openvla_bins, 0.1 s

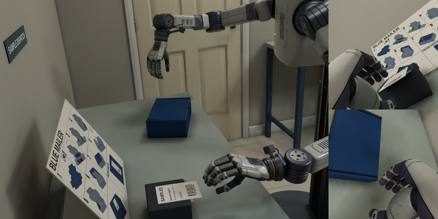R -2 -166 1580, 22 80 55, -51 58 -63, 46, tips 15 17 125, 21 78 125, 4 77 126, -12 78 122, -27 80 109. L 133 197 940, -76 63 16, 64 68 36, 39, tips 15 -19 124, 21 -74 125, 4 -74 125, -13 -74 122, -28 -76 109. Base. Camera 1440, -9 -92 -39

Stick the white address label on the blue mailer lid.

128 128 128 128 128 128 122 128 128 128 128 128 128 128 128 128 128 128 128 128 128 128 120 131 128 128 128 128 83 128 128 128 128 128 128 128 128 128 128 128 128 128 128 128 128 128 128
